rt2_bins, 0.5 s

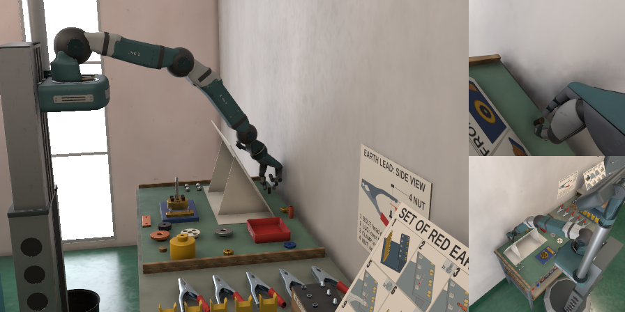R 716 155 42, -7 1 -100, 98 18 -7, 10, tips 15 29 124, 15 64 126, 7 43 74. Base. Camera 206 -1801 685, 18 95 -25, 98 -19 -1

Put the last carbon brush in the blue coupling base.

0 128 128 128 128 128 128 254 128 129 128 128 125 128 128 128 128 128 128 128
